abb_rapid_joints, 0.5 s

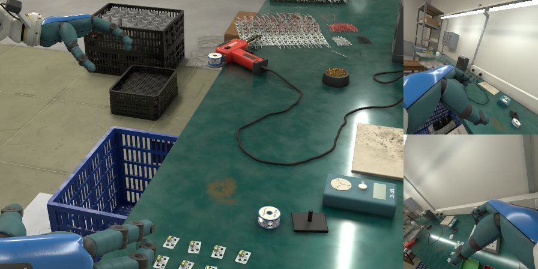R joints 30 31 9 122 74 -82 68, 521 -110 343, -8 92 -38, 99 5 -9, 96, tips 15 -12 123, 21 106 124, 4 106 125. L joints -38 18 59 141 67 -49 53, 319 503 230, 83 -33 -45, -44 -88 -17, 85, tips 15 4 124, 21 -95 125, 4 -97 125. Torso joints 534. Camera 707 -470 669, -18 84 -52, 98 20 0
T_ROB_R: MoveAbsJ [30.5,30.7,8.7,122.0,73.9,-82.3,67.7], vmax, fine, tool0;
T_ROB_R: g_MoveTo 96.0;
T_ROB_R: Set_thumb [15.0,-12.0,123.1];
T_ROB_R: Set_index [21.2,105.6,124.3];
T_ROB_R: Set_middle [4.0,106.3,125.3];
T_ROB_L: MoveAbsJ [-38.3,17.8,58.9,140.6,67.3,-49.2,52.5], vmax, fine, tool0;
T_ROB_L: g_MoveTo 85.0;
T_ROB_L: Set_thumb [15.3,3.7,124.2];
T_ROB_L: Set_index [21.1,-95.4,125.5];
T_ROB_L: Set_middle [4.1,-97.2,125.4];
Set_torso [533.7];

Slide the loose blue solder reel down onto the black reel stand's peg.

T_ROB_R: MoveAbsJ [30.5,30.7,8.7,122.2,73.9,-82.3,67.8], vmax, fine, tool0;
T_ROB_L: MoveAbsJ [-42.3,37.9,41.1,143.8,32.6,-47.0,92.3], vmax, fine, tool0;
T_ROB_L: g_MoveTo 61.5;
T_ROB_L: Set_thumb [15.4,-14.8,124.3];
T_ROB_L: Set_index [21.1,-83.1,125.6];
T_ROB_L: Set_middle [4.2,-88.0,125.3];
